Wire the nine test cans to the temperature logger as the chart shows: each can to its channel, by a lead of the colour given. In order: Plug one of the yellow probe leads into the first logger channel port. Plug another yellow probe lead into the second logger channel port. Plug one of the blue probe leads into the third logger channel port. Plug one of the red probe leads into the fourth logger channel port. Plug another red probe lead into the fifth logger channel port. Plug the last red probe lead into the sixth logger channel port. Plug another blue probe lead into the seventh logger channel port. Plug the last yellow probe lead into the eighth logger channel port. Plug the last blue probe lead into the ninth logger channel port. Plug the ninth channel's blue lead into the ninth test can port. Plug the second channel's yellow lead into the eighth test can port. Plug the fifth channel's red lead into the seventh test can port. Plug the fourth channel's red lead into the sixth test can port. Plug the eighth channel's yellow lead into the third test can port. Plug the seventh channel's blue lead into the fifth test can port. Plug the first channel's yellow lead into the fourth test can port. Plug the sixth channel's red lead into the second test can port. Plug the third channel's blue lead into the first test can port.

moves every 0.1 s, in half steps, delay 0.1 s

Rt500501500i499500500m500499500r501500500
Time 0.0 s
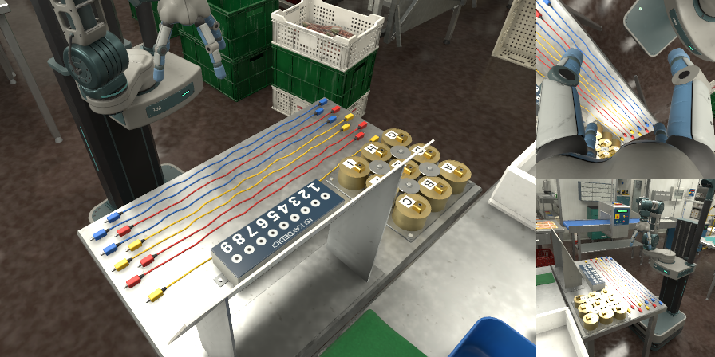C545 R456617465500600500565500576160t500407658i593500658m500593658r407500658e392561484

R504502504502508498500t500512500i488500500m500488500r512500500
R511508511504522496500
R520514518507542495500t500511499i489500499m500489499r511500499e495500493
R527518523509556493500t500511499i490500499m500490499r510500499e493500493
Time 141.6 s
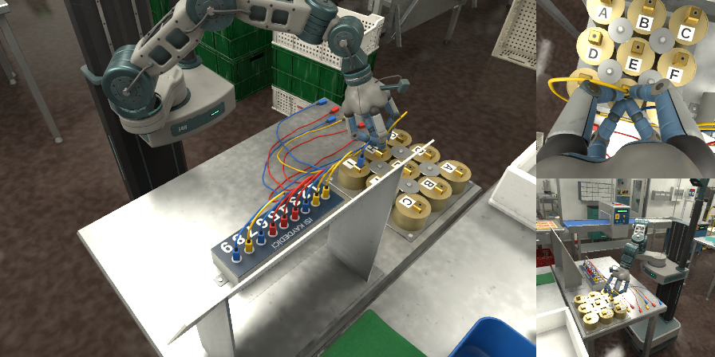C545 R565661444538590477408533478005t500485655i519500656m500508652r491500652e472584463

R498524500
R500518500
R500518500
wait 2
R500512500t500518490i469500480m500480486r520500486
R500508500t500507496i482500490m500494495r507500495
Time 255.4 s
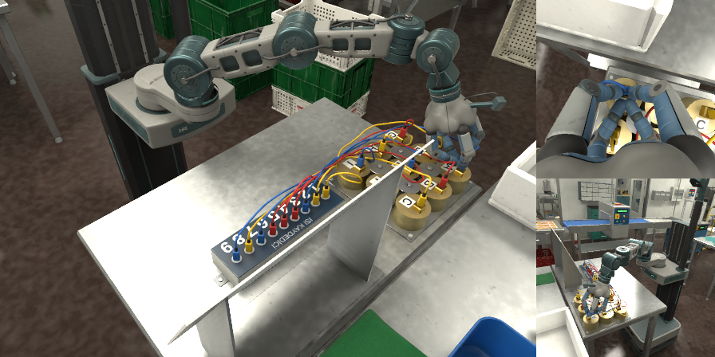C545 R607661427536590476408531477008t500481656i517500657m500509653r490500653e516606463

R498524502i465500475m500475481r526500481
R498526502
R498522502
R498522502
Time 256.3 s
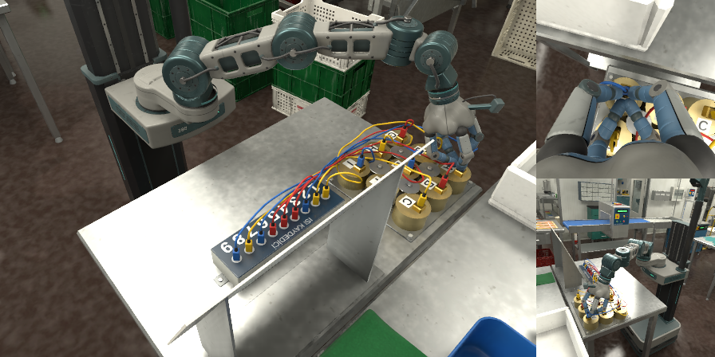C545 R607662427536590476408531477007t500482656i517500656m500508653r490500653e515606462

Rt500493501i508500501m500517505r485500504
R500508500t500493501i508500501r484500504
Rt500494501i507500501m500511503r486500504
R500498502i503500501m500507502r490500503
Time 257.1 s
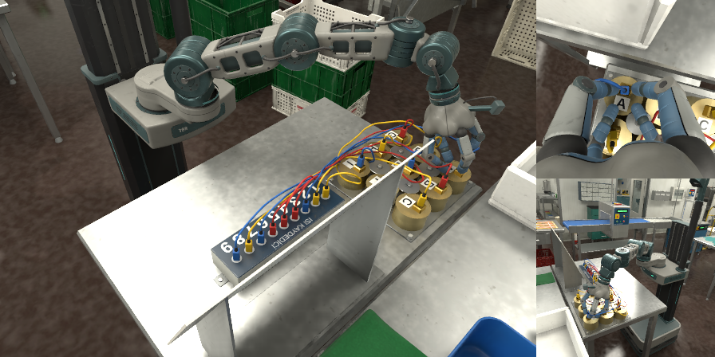C545 R607662427534591476407529478035t500473658i526500658m500527658r469500659e516606463

R500472500t500500501
R496458502m500499500r503500499
R489446505t500501500m500498499r504500498
R473432509498500498500
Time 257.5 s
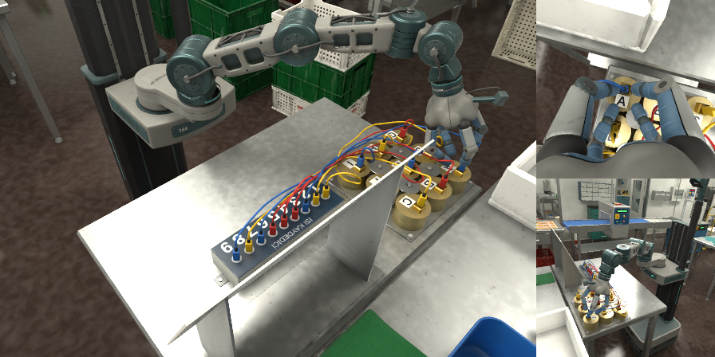C545 R606654427535591476407530478032t500475658i525500657m500526658r472500658e516603464

R454424515496502496500t500493500i505500500m500504500r498500499
R429426520493504491500t500486500i512500500m500512500r489500500
R414432526489506489500t500489499
R402440533487508488500
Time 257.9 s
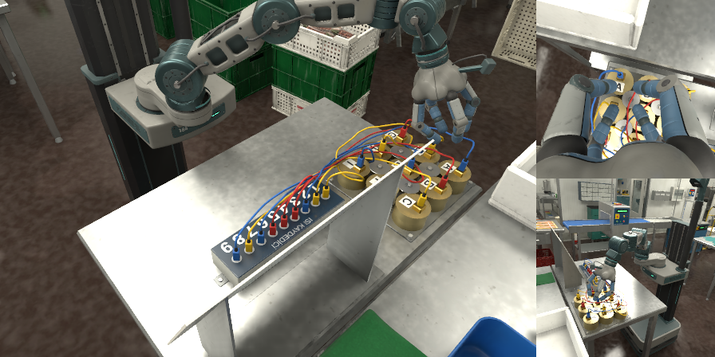C545 R593639431540587471409535478052t500464658i534500658m500534658r466500658e498588464

R397450536487508486500
R393460536487508486500
R391464534487508486500
R391470536487508486500
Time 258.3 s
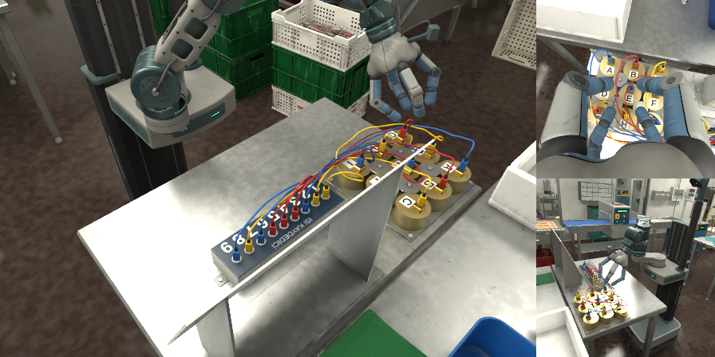C545 R571629438547578460412543479056t500462657i537500658m500538658r462500658e471574467

R391476538487508486500
R389480537487508486500
R389482537489508487500
R387488535489508487500
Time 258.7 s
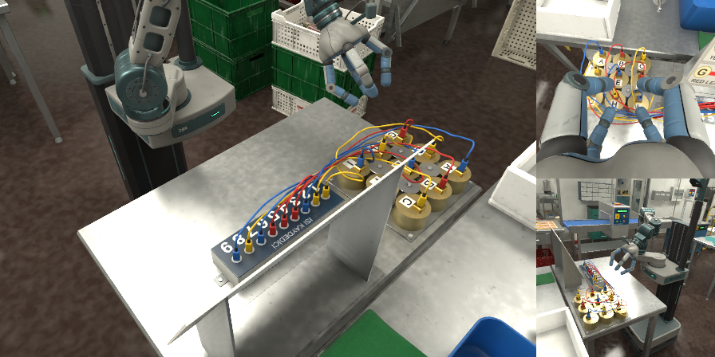C545 R548624446554568451416551480056t500462657i537500658m500538658r462500658e447566470

R389492533489506489500
R402496531493504493500
R418500527498504498500
R439508519
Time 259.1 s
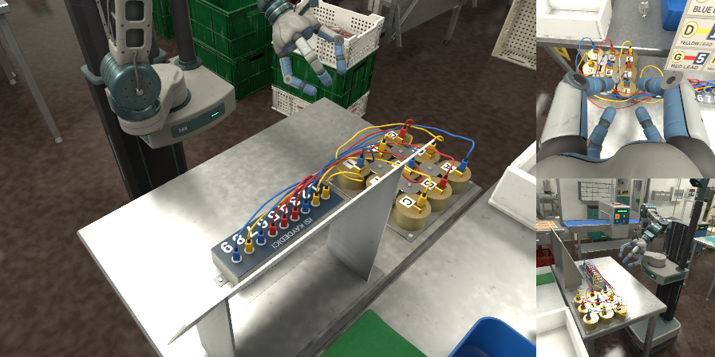C545 R527622452557561446420556479056t500462657i537500658m500538658r462500658e430563469

R460514513500502502500e485496490
R481512508
hold
hold
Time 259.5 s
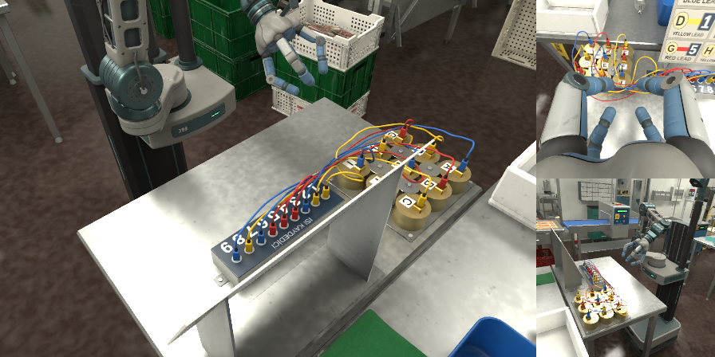C545 R521624454557561445420556479056t500462657i537500658m500538658r462500658e428563467

R500500500
hold
hold
hold
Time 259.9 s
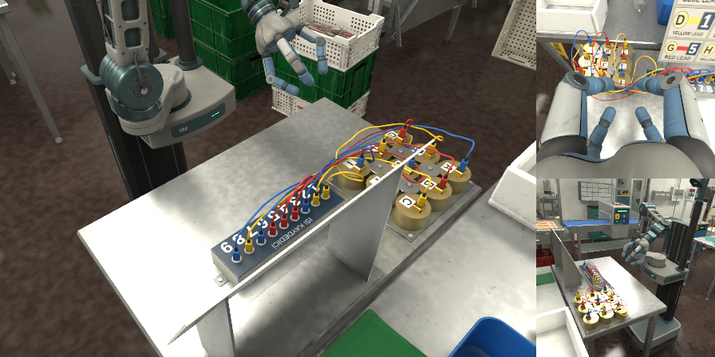C545 R521624454556562445419556480056t500462657i537500658m500538658r462500658e428563467

hold
hold
hold
hold
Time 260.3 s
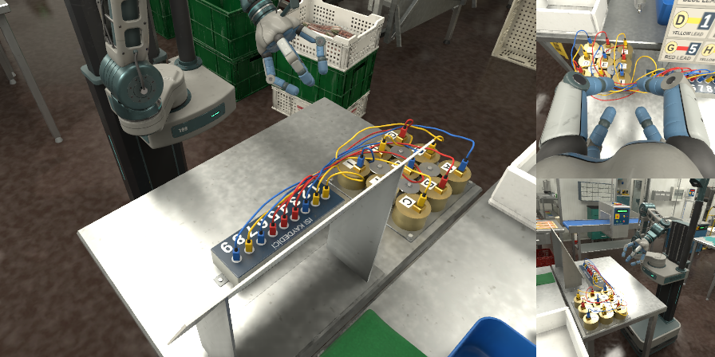C545 R521624454556562445419555480056t500462657i537500658m500538658r462500658e428563467

done
